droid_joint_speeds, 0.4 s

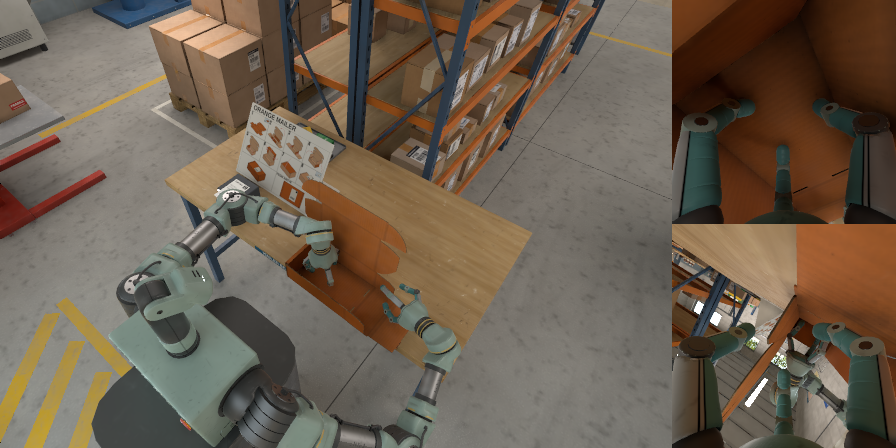R joints 31 43 -19 90 -92 76 7, 560 -205 866, 35 89 -29, -94 35 -3, 74, tips 0 -45 147, 39 23 147, -39 22 146. L joints 85 17 -89 94 -135 107 42, 519 30 820, 11 0 -99, 99 -2 11, 73, tips 0 45 147, 39 -23 146, -37 -23 146. Torso joints 266. Base. Camera -48 -450 1952, 51 39 -76, 62 -78 1

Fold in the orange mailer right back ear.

[-0.20, 0.12, -0.03, 0.61, -0.22, -0.20, 0.56, 0.48, 0.000, 0.000, 0.000, 0.000, 0.000, 0.000, 0.000, 0.000, 0.000, 0.00, 0.00, 0.00, 0.00, 0.00, 0.00, 0.00, 0.48, 0.000, 0.000, 0.000, 0.000, 0.000, 0.000, -0.005, 0.001, -0.001, 0.000, 0.000, 0.000, 0.000]
